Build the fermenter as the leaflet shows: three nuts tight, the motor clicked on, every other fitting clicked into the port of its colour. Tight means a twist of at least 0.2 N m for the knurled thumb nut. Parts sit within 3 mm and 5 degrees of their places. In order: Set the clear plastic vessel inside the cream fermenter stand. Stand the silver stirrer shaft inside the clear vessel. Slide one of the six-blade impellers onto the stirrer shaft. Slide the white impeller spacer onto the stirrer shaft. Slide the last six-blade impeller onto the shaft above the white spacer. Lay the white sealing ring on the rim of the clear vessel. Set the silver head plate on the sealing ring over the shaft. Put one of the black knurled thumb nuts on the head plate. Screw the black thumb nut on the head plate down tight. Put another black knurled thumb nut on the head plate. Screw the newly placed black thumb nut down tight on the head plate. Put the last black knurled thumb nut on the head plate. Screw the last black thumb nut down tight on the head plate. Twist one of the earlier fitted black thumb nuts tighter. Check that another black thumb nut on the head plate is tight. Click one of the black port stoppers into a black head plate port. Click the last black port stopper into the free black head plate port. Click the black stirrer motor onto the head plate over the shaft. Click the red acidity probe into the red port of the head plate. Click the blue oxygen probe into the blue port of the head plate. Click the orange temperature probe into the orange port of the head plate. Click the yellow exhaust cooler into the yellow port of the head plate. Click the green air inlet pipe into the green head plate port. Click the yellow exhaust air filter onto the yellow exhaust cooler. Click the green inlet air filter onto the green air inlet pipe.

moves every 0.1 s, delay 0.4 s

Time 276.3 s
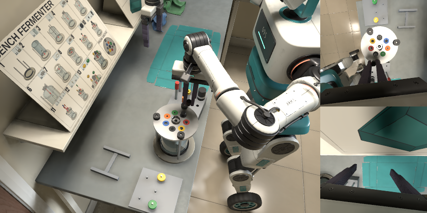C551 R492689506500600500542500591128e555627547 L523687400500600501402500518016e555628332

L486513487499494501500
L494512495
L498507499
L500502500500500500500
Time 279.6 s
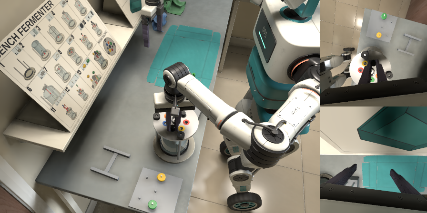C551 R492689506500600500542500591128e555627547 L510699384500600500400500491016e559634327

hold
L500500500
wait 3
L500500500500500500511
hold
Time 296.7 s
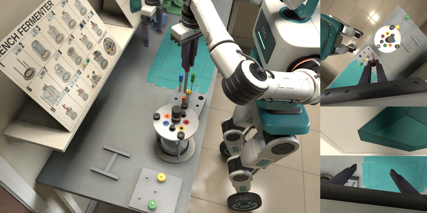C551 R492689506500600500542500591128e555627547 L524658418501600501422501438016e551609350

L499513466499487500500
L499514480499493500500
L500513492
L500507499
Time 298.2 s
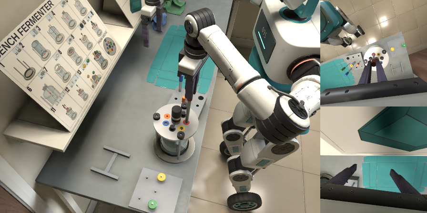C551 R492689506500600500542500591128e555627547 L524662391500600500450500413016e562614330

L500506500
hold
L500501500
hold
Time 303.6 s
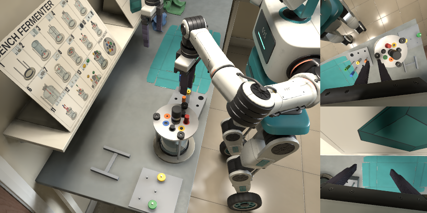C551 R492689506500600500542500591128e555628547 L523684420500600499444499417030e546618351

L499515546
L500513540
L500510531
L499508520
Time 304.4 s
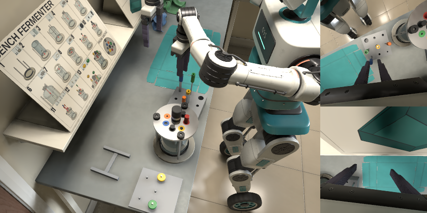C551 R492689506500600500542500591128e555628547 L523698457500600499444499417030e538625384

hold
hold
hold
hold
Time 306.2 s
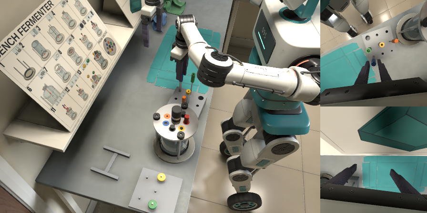C551 R492689506500600500542500591128e555628547 L523706458500600500444500417030e537628385

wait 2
L500491500
L500481500
L500469500
L499459499
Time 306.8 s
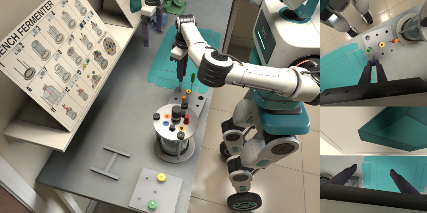C551 R492689506500600500542500591128e555628547 L523706458500600500444500417016e537628385

L495454491
L490454482
L485458473
L482463466
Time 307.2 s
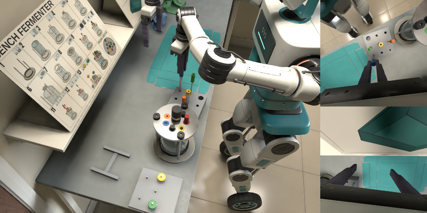C551 R492689506500600500542500591128e555628547 L523694458500600500444500417016e538622385

L480468460500498499500
L480471457500494500500
L482475455499486500500
L483479453499480500500
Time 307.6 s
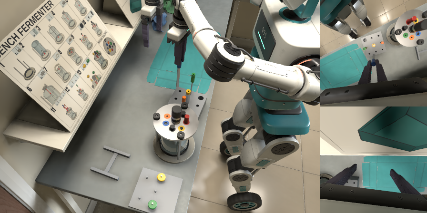C551 R492689506500600500542500591128e555628547 L517675447500600500444500417016e541614376

L485483450499477500500
L488487448499476500500
L491490447499476500500
L493494447500479500500
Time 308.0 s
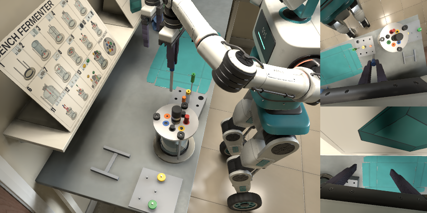C551 R492689506500600500542500591128e555628547 L509664427501600500461501408016e545611363

L496499452500487500500e516501469
L499502459499494500500
L500504473
L500505485
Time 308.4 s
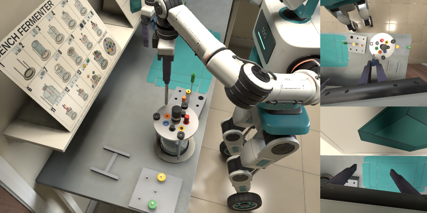C551 R492689506500600500542500591128e555628547 L504659404501600501495501400016e551611348

L500503493
L500501498
hold
hold
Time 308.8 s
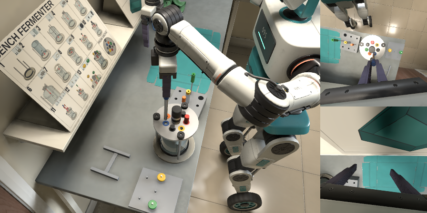C551 R492689506500600500542500591128e555627547 L504661391501600500501500400016e555612340

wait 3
L501503500501500500500
L502507500
L501508499
L500506499
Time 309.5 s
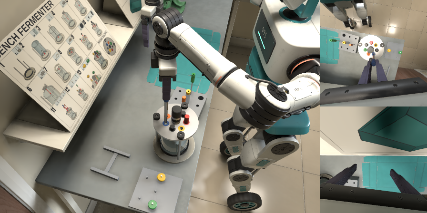C551 R492689506500600500542500591128e555627547 L504661391501600500500500400016e555612339

L500505500
L500505500
L500504500
hold
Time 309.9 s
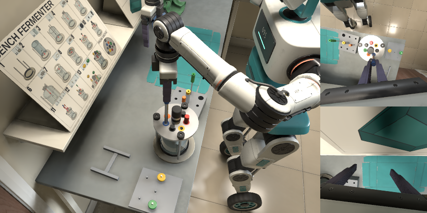C551 R492689506500600500542500591128e555627547 L504664390501600501500501400016e555614338

hold
hold
L500514500
L500529500
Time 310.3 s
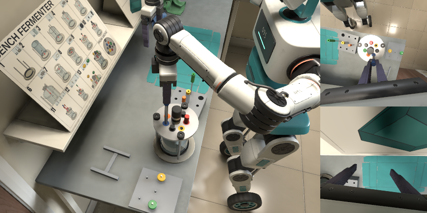C551 R492689506500600500542500591128e555627547 L504666390501600501500501400016e555615338

L500535500
L500534500
L500533500
L500532500
L500529500
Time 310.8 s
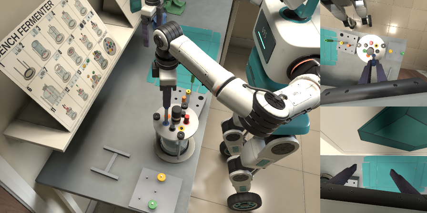C551 R492689506500600500542500591128e555627547 L504674390501600501500501400017e555619336

L500523500e500506498
L500514500
L501508500
L500507500
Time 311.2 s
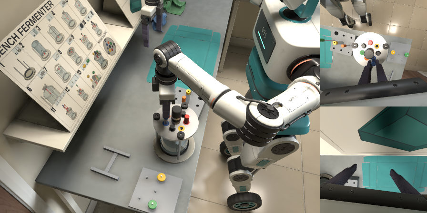C551 R492689506500600500542500591128e555627547 L504689391501600501500501400017e554625334

L500510500500500500500
L500513500
L500516500
hold
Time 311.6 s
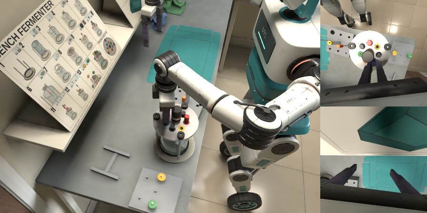C551 R492689506500600500542500591128e555627547 L504694391500600501500501400017e554626334

hold
L500510500
L500505500
L500501500
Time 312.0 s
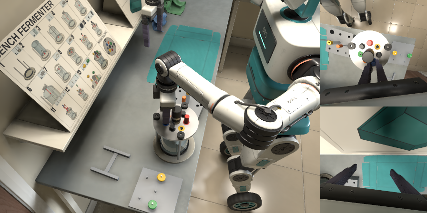C551 R493689506500600500542500591128e555627547 L504694391499600501500501400017e554626334

L500497500
L500496500
hold
hold
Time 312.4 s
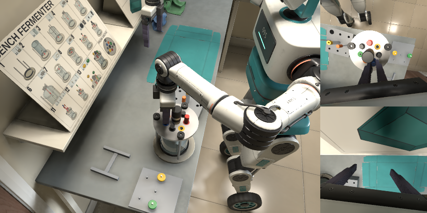C551 R492689506500600500542500591128e555628547 L504695391500600501500501400017e554626334

L501499500
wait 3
L500500500
hold
hold
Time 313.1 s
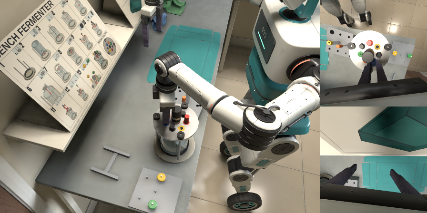C551 R492689506500600500542500591128e555627547 L504695391500600501500501400016e554626334

hold
L500500500500500500510
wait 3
L500498500
L500492500
L500484502500501500500
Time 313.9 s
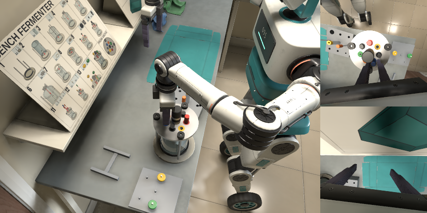C551 R492689506500600500542500591128e555627547 L504695391500600501500501400026e554626334

L499474506500505500500
L499469511500509500503
L499477522500512500500
L501491533500515500500
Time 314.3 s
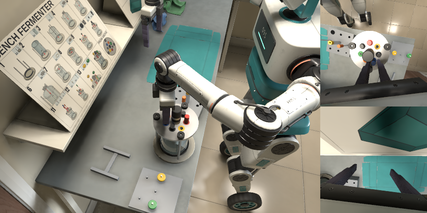C551 R492689506500600500542500591128e555627547 L504691391500600501500501400026e554625334

L505505540500518500500
L510516542500519500500
L517522540500516500500
L523525536500511501500e491504516
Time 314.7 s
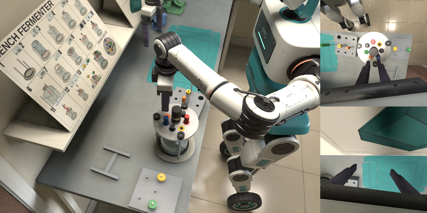C551 R492689506500600500542500591128e555627547 L504681400500600501482501402029e551621341

L528526532
L528526528
L525524523
L521520518
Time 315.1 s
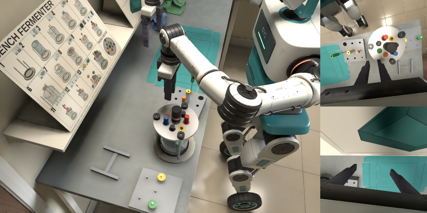C551 R492689506500600500542500591128e555628547 L511690418500600500459500409029e545623350

L514515511
L508510506
L503505502
L501501500
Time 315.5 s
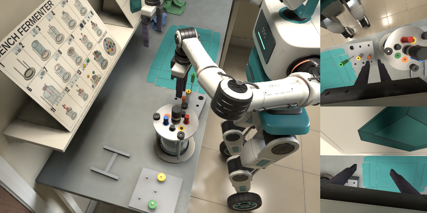C551 R492689506500600500542500591128e555628547 L522701428499600500459500409029e542626356

hold
hold
hold
hold
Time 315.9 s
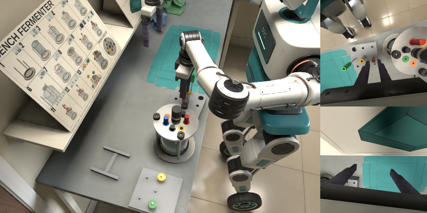C551 R492689506500600500542500591128e555628547 L525703429499600500459500409029e541627357

hold
L500507500500500499500
L500514499
L501516500
L501515500
L500512500
L500507500
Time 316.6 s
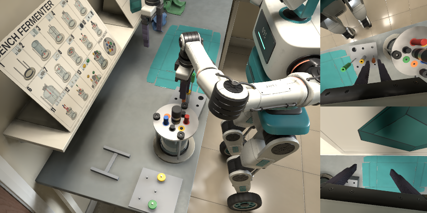C551 R492689506500600500542500591128e555628547 L525706429500600500459500409029e541628357

L500503500
hold
hold
L500500500500500500477
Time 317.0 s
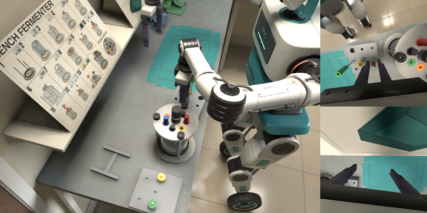C551 R492689506500600500542500591128e555628547 L525711429501600500459500409029e541631357

hold
hold
hold
hold
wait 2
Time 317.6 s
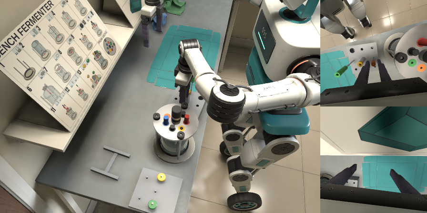C551 R492689506500600500542500591128e555628547 L525711429500600500459500409015e541631357

hold
L500492500
L500481500
L500469500
L500460499500501499500
L498453499500502499500
L496449497500504500500e507475500
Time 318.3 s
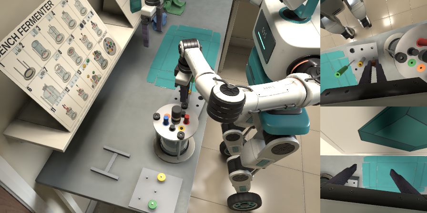C551 R492689506500600500542500591128e555628547 L525709429500600500459500409014e541629356

L491449493500514500500e507477499
L486451488500524500500
L479457480500528500500
L474465472499529500500
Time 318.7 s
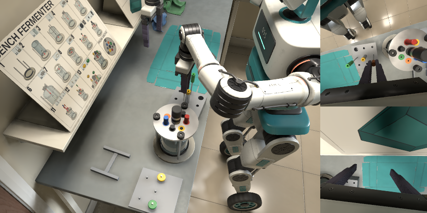C551 R492689506500600500542500591128e555628547 L524691429501600501457501410014e543620356

L472476464499529500500
L473486459500527500500
L480494458500517500500
L488500462499507501500
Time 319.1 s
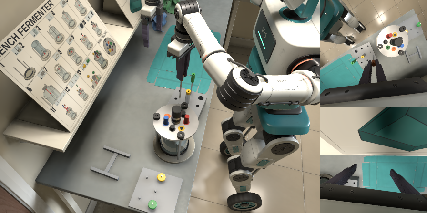C551 R492689506500600500542500591128e555627547 L517670422501600501428501430014e546615353

L495504474
L498506485
L499504494500501500500
hold
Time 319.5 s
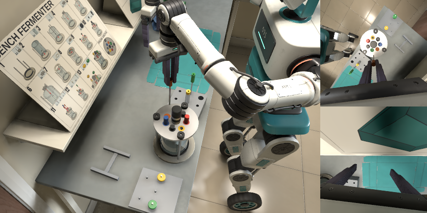C551 R492689506500600500542500591128e555627547 L507665405501600500410501456014e549618345

hold
hold
hold
hold
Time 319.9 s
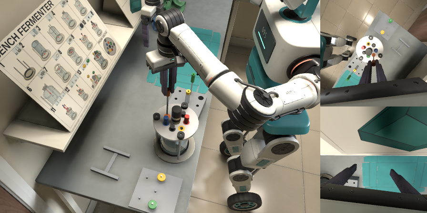C551 R492689506500600500542500591128e555627547 L506666399501600500409501458014e551619342

hold
L501504500
L501507500
L500508500
L500507500
L500506500
L500505500
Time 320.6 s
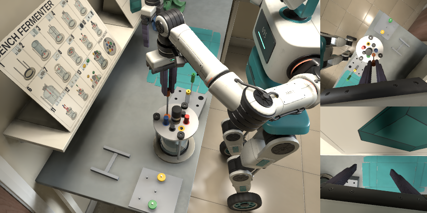C551 R492689506500600500542500591128e555627547 L506667399501600500409501458014e550620342

L500503500
hold
hold
L500520500
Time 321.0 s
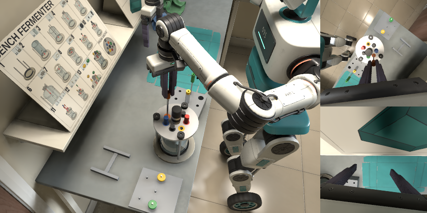C551 R492689506500600500542500591128e555627547 L506670399501600500409501458014e550621341

L500540500
L500547499e500518493
L500543500e500515495
L500534500
